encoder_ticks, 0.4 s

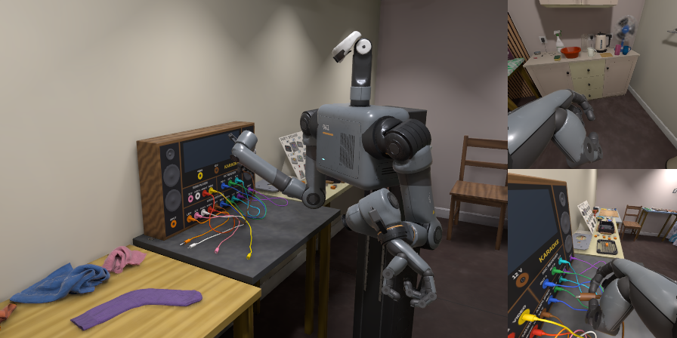R joints -7 0 34 130 -41 -113 113, 223 -566 239, 28 -44 -86, -92 -37 -11, 0, tips 16 33 107, 25 55 109, 6 45 63, -14 43 56. L joints -21 3 13 136 -31 -100 114, 314 497 213, 50 23 -84, 60 -79 13, 11, tips 18 -27 108, 26 -65 109, 6 -44 75, -13 -40 67. Torso joints 773. Base. Camera 916 1051 702, -41 -88 -25, -91 42 -1
1969,2044,2438,3523,1578,768,3339,0,16,33,107,25,55,109,6,45,63,-14,43,56,1813,2085,2193,3590,1694,910,3344,11,18,-27,108,26,-65,109,6,-44,75,-13,-40,67,773,0,0,2048

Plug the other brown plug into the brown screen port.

2083,2152,2568,3333,1679,817,3395,0,19,44,103,24,44,102,6,45,64,-13,42,57,1814,2085,2195,3591,1695,909,3343,10,18,-28,108,26,-65,109,6,-44,75,-13,-40,67,772,0,0,2048
